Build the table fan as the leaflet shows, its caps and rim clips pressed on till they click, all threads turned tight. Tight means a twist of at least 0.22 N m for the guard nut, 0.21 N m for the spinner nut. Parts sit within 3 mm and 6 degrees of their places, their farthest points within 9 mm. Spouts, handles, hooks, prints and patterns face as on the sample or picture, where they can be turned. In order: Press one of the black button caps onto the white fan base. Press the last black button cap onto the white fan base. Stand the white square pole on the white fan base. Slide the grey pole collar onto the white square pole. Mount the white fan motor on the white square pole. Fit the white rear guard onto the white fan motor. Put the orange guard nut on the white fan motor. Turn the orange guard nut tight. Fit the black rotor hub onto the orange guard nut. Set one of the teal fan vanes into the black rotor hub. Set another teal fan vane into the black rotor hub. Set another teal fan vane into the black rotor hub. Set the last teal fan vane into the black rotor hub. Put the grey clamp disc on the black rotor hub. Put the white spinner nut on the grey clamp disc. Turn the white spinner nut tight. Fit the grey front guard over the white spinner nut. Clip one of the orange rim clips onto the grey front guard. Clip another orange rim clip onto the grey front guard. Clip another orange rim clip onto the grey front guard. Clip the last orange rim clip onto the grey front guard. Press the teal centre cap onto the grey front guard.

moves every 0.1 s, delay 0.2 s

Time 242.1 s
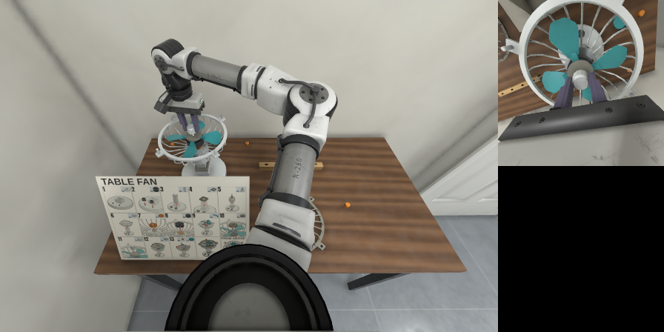C552 R453614378500600500401500517029e530561332 E500552

R500505500
R500505500
R500500500
hold
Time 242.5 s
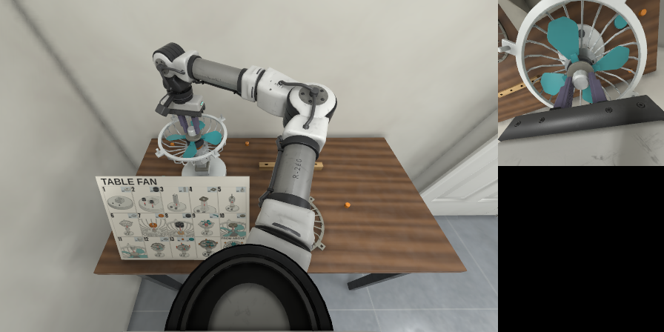C552 R453616378500600500401500517029e531562332 E500552

hold
hold
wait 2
R500500500500504499500
R500500500500522499500
